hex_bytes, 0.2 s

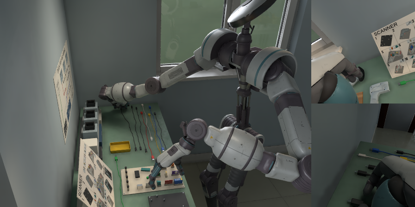R -271 1176 2037, -8 91 41, 99 4 10, 10, tips 24 37 133, 26 79 135, 8 54 93. L 55 859 911, 0 100 0, 89 0 46, 119, tips 21 14 152, 30 -130 154, 6 -130 154. Base. Camera 1911, 0 49 87, 100 -1 0

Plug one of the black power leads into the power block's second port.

81580B8368027FF7F8EA9800800800800800800800800800800800800800800800000800800800800800800800800800800800800
